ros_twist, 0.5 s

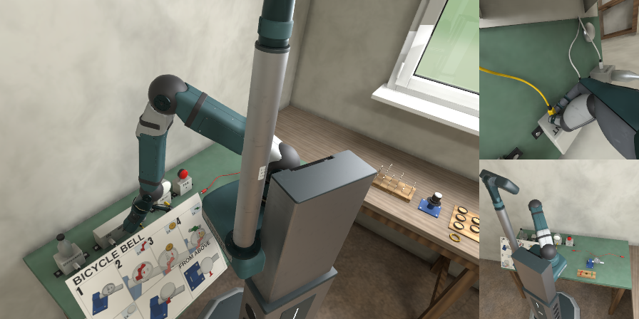R 377 348 37, 62 -17 -77, -33 83 -45, 0, tips 16 36 124, 17 56 125, 7 45 62. Camera -432 452 953, 66 -43 -61, -49 -87 9

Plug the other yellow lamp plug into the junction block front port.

twist: {linear: {x: -0.011, y: -0.003, z: 0.002}, angular: {x: 0.00, y: 0.01, z: 0.01}}
gripper: {position: 0.000}
thumb: {thumb_x: -0.004, thumb_y: -0.015, thumb_z: 0.008}
index: {index_x: -0.004, index_y: 0.015, index_z: 0.010}
middle: {middle_x: 0.000, middle_y: 0.000, middle_z: 0.000}
